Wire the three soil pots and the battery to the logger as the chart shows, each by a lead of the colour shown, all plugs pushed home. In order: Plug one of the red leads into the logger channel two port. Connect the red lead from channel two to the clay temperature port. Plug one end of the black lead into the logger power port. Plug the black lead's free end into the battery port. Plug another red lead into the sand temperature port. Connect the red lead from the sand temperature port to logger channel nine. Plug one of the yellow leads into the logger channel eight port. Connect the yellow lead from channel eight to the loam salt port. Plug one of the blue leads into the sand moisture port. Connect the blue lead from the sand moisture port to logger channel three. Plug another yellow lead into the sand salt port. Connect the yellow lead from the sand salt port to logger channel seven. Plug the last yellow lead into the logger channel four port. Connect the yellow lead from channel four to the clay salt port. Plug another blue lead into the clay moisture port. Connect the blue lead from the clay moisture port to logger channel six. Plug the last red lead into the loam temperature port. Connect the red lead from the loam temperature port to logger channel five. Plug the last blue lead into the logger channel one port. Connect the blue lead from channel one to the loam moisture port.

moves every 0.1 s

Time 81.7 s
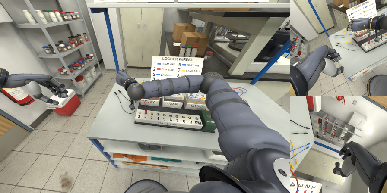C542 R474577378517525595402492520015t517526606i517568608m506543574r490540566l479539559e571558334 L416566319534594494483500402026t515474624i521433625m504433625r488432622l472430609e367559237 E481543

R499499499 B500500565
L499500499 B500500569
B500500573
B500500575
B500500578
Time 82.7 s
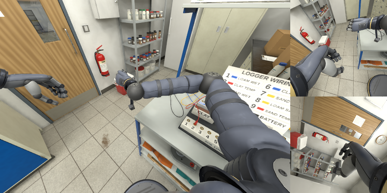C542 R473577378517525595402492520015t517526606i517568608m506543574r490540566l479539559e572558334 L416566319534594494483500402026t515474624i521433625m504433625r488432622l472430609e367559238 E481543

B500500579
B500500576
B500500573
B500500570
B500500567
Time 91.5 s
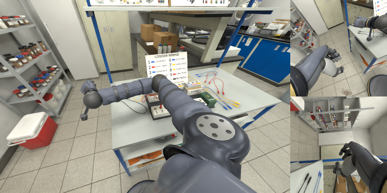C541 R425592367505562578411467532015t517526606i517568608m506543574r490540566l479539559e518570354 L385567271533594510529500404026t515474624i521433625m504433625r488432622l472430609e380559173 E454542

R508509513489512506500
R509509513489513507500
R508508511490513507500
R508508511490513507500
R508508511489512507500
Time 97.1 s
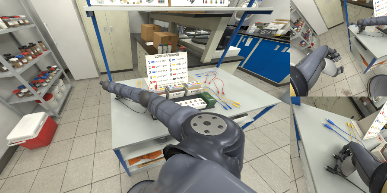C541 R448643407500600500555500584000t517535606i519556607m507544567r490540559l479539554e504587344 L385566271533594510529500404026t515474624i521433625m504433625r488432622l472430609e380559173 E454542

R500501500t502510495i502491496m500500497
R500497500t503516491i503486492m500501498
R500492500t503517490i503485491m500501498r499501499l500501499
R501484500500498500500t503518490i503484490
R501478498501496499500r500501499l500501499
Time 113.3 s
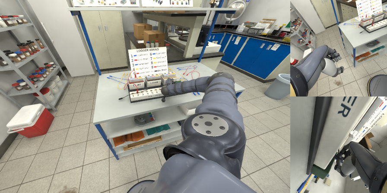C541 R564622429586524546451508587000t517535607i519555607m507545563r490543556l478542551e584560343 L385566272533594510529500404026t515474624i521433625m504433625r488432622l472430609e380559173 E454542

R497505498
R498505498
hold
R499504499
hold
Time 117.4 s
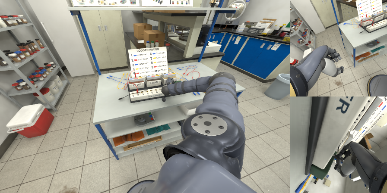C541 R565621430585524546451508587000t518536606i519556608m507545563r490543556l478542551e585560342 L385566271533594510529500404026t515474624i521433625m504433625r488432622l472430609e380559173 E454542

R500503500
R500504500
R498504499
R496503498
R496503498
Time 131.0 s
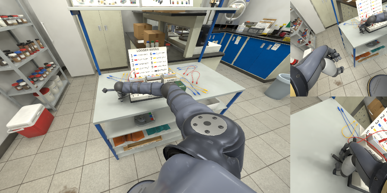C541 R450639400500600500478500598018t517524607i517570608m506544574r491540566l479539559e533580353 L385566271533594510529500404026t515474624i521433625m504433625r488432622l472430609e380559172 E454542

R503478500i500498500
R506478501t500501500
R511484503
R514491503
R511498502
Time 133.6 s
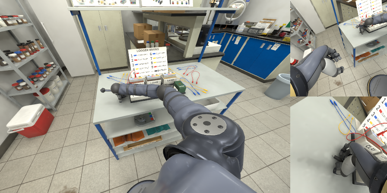C541 R449643401500600500496500600013t517527607i518566607m506543574r491540566l479539559e527583352 L385566271533594510529500404026t515474624i521433625m504433625r488432622l472430609e380559173 E454542

hold
Rt500502500i500496501
Rt500502500i500496501
Rt500502500i500496501
Rt500503500i500496501
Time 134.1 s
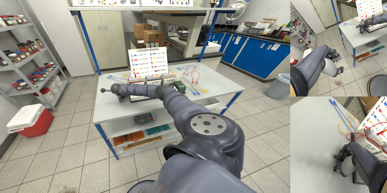C541 R449643401500600500497500600006t517531606i518560607m506543574r491540566l479539559e527583352 L385566271533594510529500404026t515474624i521433625m504433625r488432622l472430609e380559173 E454542

Rt500504500i500496501
Rt500504500i500496501
Rt500499500i500496501
Ri500495501
R500505499t500501499i500499499
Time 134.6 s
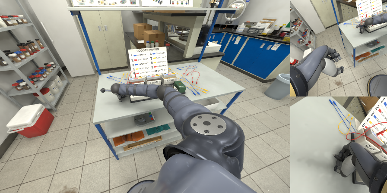C541 R449642401500600501497499600003t517531607i519555608m506543574r491540566l479539559e527583352 L385566271533594510529500404026t515474624i521433625m504433625r488432622l472430609e380559173 E454542

Rt501506497i501497497m500500498r500500498l500501498
Rt501510496i501494496m500500497r500500497l501500497
Rm500500497l501500497
Rt501508498i501494499m500500497r500500497l501500497
Rt501507498i501496499m500500497r500500497
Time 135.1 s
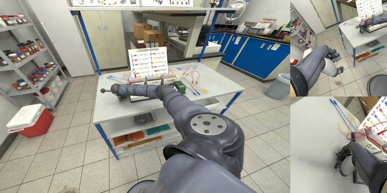C541 R449643400500600500497500600000t518538604i520551604m506544569r491540563l479539556e527583352 L385566271533594510529500404026t515474624i521433625m504433625r488432622l472430609e380559173 E454542

Ri500496499m500500497l500500498
Rt500507497i501495498m500500497r499500497l500500498
Rm500500497l500500498e500508497
Rm500500497r500501497l500501498e500519492
Rt500507497i499494498r500501498l500501498e498524489
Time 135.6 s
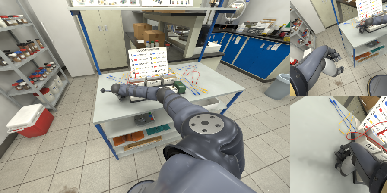C541 R449643401500600500497500600000t518540604i522550605m506544564r490540558l479540553e527587351 L385566271533594510529500404026t515474624i521433625m504433625r488432622l472430609e380559173 E454542

Rm500501498e497525487
Rr500501499l500501499e495525486
R501503500t501508497i501493497l500501499e494524485
Rr500501499l500501499e492524484
Rt501508496r499501499e490524482
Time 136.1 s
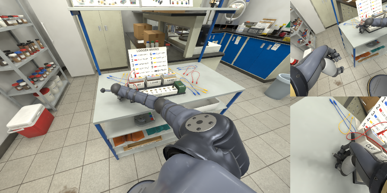C541 R449643401500600500497500600000t517540605i521550606m506545563r490541557l478542551e524600343 L385566271533594510529500404026t515474624i521433625m504433625r488432622l472430609e379559173 E454542

Rt501509496i500493496r499501499e489522481
Rr500502499e487520480
Re485519479
Ri501492495r500501500e484518479
Re482516478
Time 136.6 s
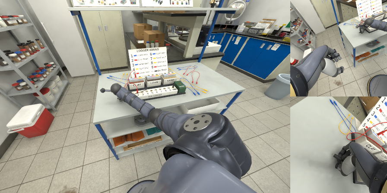C541 R449643401500600500497500600000t517540606i520550607m506545563r490543556l478542551e517610333 L385566271533594510529500404026t515474624i521433625m504433625r488432622l472430609e380559173 E454542

Re480514477
Rt502509495e479512477
Re477509477
Rt501507497i500494497m500501499r500501499l500501499e476506477
Rt500501500i499500500m500501498r500501498e479504481
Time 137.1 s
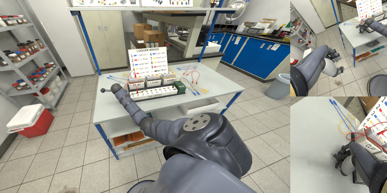C541 R449643401500600500497500600000t517540606i521550607m506546562r490544556l478542550e505616321 L385566272533594510529500404026t515474624i521433625m504433625r488432622l472430609e380559173 E454542

Ri499499500m500499501r500500501l501500501
Rt501505498i500496498m500498504r500498503l501498503
Rt502509495i501492496m500499503
R501504501500500500500t502510495i501492495m500500501r499500500l500500501
Rm500501499l500501499
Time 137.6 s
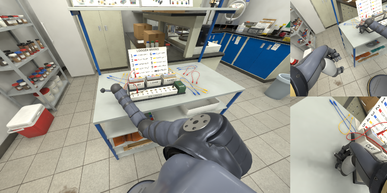C541 R449643401500600501497499600000t517540606i520550607m506545564r490542557l478541552e503616318 L385566271533594510529500404026t515474624i521433625m504433625r488432622l472430609e379559173 E454542

Rr500501498
R500502500t502513493i501489493r500500499
R500498500t503517489i502485489
R500491500m500500499e503497506
R501482500t504518488e507495511
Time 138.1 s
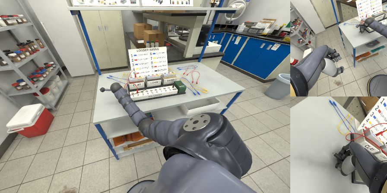C541 R449640400500600500497500600000t517541606i520550607m506545563r490543556l478542551e504616319 L385566271533594510529500404026t515474624i521433625m504433625r488432622l472430609e380559173 E454542

R502475501501499499500e509493515
R502481501e508494512
R501492501500499500500
R500499500
hold
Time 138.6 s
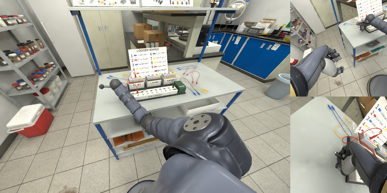C541 R450634401501600501495499600000t517541606i520550607m506545563r490543556l478542551e506614323 L385566271533594510529500404026t515474624i521433625m504433625r488432622l472430609e380559173 E454542

Rt503513491i503489491m500501498r500501498l500501498
R501500499500499500500t503514491i503488491
R504500492500495500500t504517488i504485488m500500499l500500499e511505500
R507501485500491500500t504518488m500499501e520511497
R511502478500487500500r500500501
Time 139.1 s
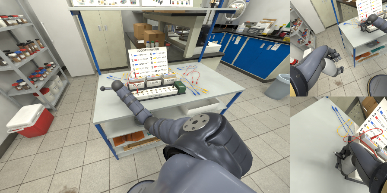C541 R452634396501600501485499599000t516541606i519550607m506545562r490544555l478542550e511616323 L385566271533594510529500404026t515474624i521433625m504433625r488432622l472430609e380559173 E454542

R513502472499484500500l501500501
R514503470499482501500
R514504472499483501500
R512509475499487500500
R510514479499491500500
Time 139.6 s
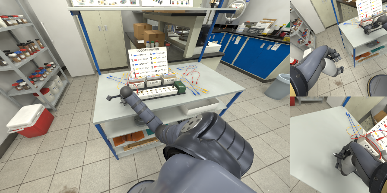C541 R459638381500600501458499591000t516541606i519550607m506545562r490544556l478542551e526625316 L385566271533594510529500404026t515474624i521433625m504433625r488432622l472430609e380559173 E454542

R506516485499495500500
R503514491i504485489
R501509495t503510493i502493493m500500502r500499502l500499501
Rt501495500i499509499m500499504r500498506l501498505
Rt500483501i498516500m500499510l501499506
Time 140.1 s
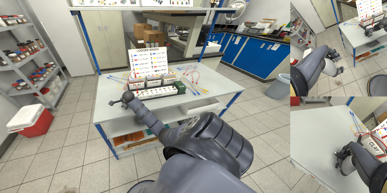C541 R461643377500600500455500589000t517540605i519554606m506544565r490542560l479540554e530628312 L385566271533594510529500404026t515474624i521433625m504433625r488432622l472430609e380559173 E454542

Ri497519501m500499507l501498507
Rt500487502i498514502r500500502
Rt500494500i499507501m500500504r500500502
Rr500500502l500500501
Ri500501500r500500502
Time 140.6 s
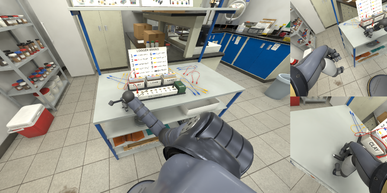C541 R461643377500600500455500589020t517522607i517571608m506543574r490541564l479539559e530628312 L385566271533594510529500404026t515474624i521433625m504433625r488432622l472430609e380559173 E454542

hold
Rr500499501
Rr500499501
Ri500501500
hold
Rr500500501
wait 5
R500499500502501495500t500502499i500499500
R500498500505501490500t501508498i501493498m500500498r500500498l500500499
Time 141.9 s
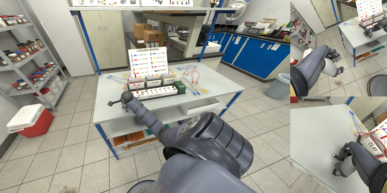C541 R461642377505600502456500590020t517523606i517571607m506544574r490540566l479539559e530628312 L385566271533594510529500404026t515474624i521433625m504433625r488432622l472430609e380559173 E454542

R499498501505501489500t501514495i502487495m500500497r500500497l501500497
R498498501505501489500t502517494i503484493m500500497r500500497
R498498500505501488500t500496501i500501501m500500502r500500501l500500501
R499498500505502489500t499491502i498508505m500500502
R499499500503501494500t499490504i498509505m500500502
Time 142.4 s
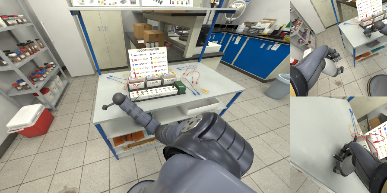C541 R461641378525596512458500591012t517528605i518566607m506543574r490540565l479539559e525625315 L385566271533594510529500404026t515474624i521433625m504433625r488432622l472430609e380559173 E454542

R500499500501500498500t500496502i499504502m500500501r500500501
hold
hold
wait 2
R499501500t500505500i501495500
hold
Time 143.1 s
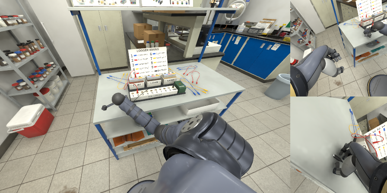C541 R461641378526596512458500591014t518526606i517567608m506543574r490540566l478539559e525625316 L385566271533594510529500404026t515474624i521433625m504433625r488432622l472430609e380559173 E454542

Ri501495500
Rt500502500i500495500
Ri500495500
Rt500502500i500495500
Rt500503500i501495500
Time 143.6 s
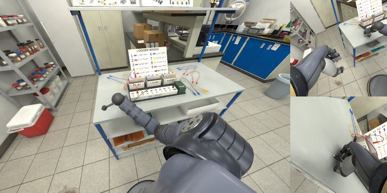C541 R461641378526596512458500591005t518531607i518559608m506543574r490540566l478539559e525625316 L385566271533594510529500404026t515474624i521433625m504433625r488432622l472430609e380559173 E454542

Rt500504500i501495500
Rt500504500i501495500
Rt500501499i500498499
Rt501504497i501495496m500500498r500500498l501500499
Rt501508495i501492494m500500497r500500497l501500497
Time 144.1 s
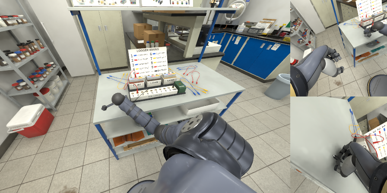C541 R461641378526596512458500591002t518533607i519556608m506543574r490540565l479539559e525625316 L385566271533594510529500404026t515474624i521433625m504433625r488432622l472430609e380559173 E454542

Rt501509495m500500497
Rt501510496i502490495m500500497r500500497l501500497
Rm500500497r500500497l501500498
Rm500500497l500500498
Rt500507497i501493496
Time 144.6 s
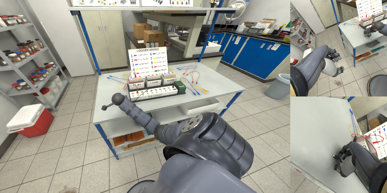C541 R461641378526596512458500591000t518534607i519555609m507544569r490540561l479539555e525625316 L385566271533594510529500404026t515474624i521433625m504433625r488432622l472430609e380559173 E454542

Rt500502499i500497499m500500501r500500501l500500501
Rt500499500i500501500m500500502
Rt500497500i500502499
Rt500496500i500503499
R501501500t500495500i499504500
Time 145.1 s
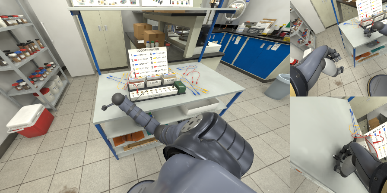C541 R461641378526596512458500591005t518531607i519558608m507544570r490540562l479539556e525625316 L385566271533594510529500404026t515474624i521433625m504433625r488432622l472430609e380559173 E454542

R501502500t499503500i500496500m500500504r500500504l500500504
Rt500505500
hold
Rt500501499i500498499
Rt501504497i501495497m500500499r500500499l500500499
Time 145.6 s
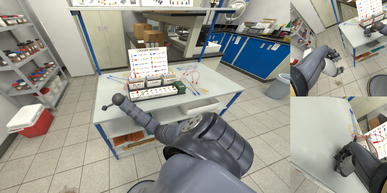C541 R461642378526596512458500591003t517532607i518556609m507543574r490540566l479539560e525625315 L385566271533594510529500404026t515474624i521433625m504433625r488432622l472430609e380559173 E454542

Rt501508495i502492494m500500497r500500497l500500497
Rt501509495i502491494l501500497
Rt501509496i502490495m500500497r500500497
Rm500500497r500500497l501501498
Rm500500497l500500498
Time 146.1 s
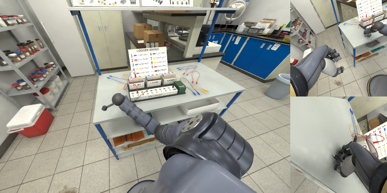C541 R461642378526596512458500591000t518534606i520555608m507544570r491540562l479539556e525625315 L385566271533594510529500404026t515474624i521433625m504433625r488432622l472430609e380559173 E454542

Rm500500497r500500497l500500498
Rm500500497r500500497l500500498
hold
Rm500500497r499501498l500501498
hold
hold
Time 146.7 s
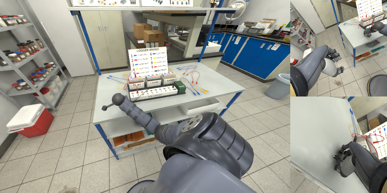C541 R461642378526596512458500591000t518534606i521555608m507544564r490541557l479541552e525625315 L385566271533594510529500404026t515474624i521433625m504433625r488432622l472430609e380559173 E454542

Rm500501498r500501499l500501499
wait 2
R500496500t502513493i501486491m500500501r500502499
R500490500t503517490i502483488m500500501
R501484501
R502479502501499499500t503518490i504482488m500501500
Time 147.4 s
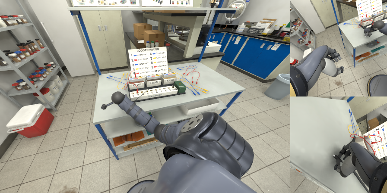C541 R461638378526596512458500591000t518535606i519555608m507545563r490543556l478541551e524624316 L385566271533594510529500404026t515474624i521433625m504433625r488432622l472430609e380559173 E454542

R506472503501498499500t502518490
R509467504502497499500
R513461506503496498500
R517456508503495497500
R520455510503494497500
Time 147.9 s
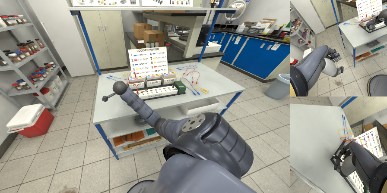C541 R467618381528594518452497588000t518535606i519554608m507545563r490543556l478541551e524619324 L385566271533594510529500404026t515474624i521433625m504433625r488432622l472430609e380559173 E454542

R523458511504494497500
R529464514505492497500
R535470517506490496500e531488516
R540477519507489495500
R543483520508489495500
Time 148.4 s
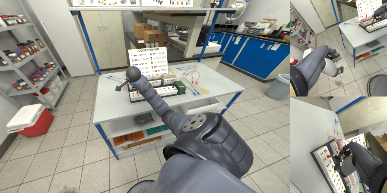C541 R485600391531589533438492578000t518535606i519554608m507545563r490543556l478541551e538613333 L385567271533594510529500404026t515474624i521433625m504433625r488432622l472430609e380559173 E454542

R543488520508488495500
R544491520508487495500i504482487m500500499
R545494521508487495500
R545496521508488495500
R545498521508488495500
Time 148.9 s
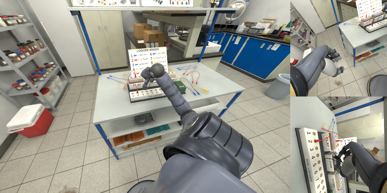C541 R509594403528580554420488559000t518535606i519554608m507545562r490543556l478541551e563610330 L385567271533594510529500404026t515474624i521433625m504433625r488432622l472430609e380559173 E454542

R545500522508488494500e534499481
R546501522509488494500e528500480
R546502521509487495500e525499481
R546502521508487495500e522497484
R546502522508488494500e519495488
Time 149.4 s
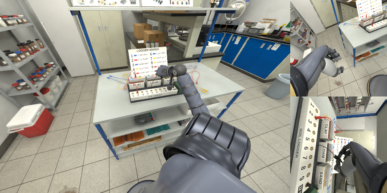C541 R534594416520567571407490536000t518535606i519554608m507545562r490543556l478541551e579609320 L385566271533594510529500404026t515474624i521433625m504433625r488432622l472430609e380559173 E454542

R546504522509488494500e516494491
R546505522508488494500e513493494
R546506522508489495500
R545508522508489495500
R544513521507490495500
